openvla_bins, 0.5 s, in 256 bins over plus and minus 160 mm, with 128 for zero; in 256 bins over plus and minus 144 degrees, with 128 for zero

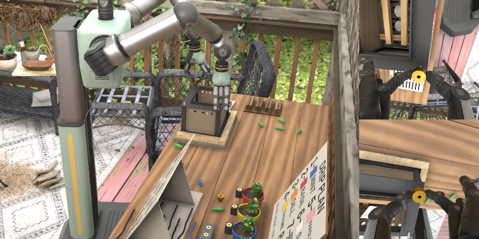R 178 -78 2061, -2 92 39, -2 39 -92, 19, tips 0 -19 144, 23 79 145, 0 17 146, -23 78 145. L 83 -199 2286, 6 89 45, -96 -7 28, 19, tips 0 19 144, 23 -88 141, 0 -17 147, -23 -78 145. Base. Camera 1113, 2 -88 -47

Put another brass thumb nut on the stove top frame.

127 133 131 128 128 128 8 128 128 128 128 128 128 128 128 128 128 128 128 128 132 131 128 128 128 8 128 128 128 128 128 128 128 128 128 128 128 128 128 128 128
